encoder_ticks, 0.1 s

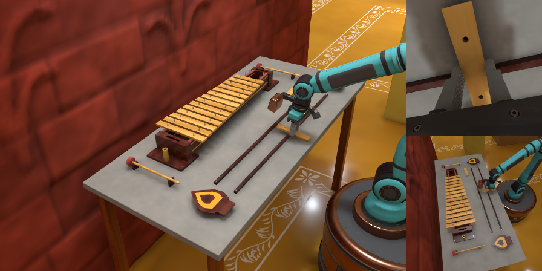R joints 21 -15 133 -1 54 10, 457 -159 785, 13 -7 -99, 51 86 1, 29. Base. Camera 643 1367 1800, 11 -82 -56, -99 -10 -5
2291,1876,3564,2036,2658,2161,29,0,0,2048

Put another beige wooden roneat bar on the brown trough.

2292,1875,3560,2035,2663,2160,0,0,0,2048
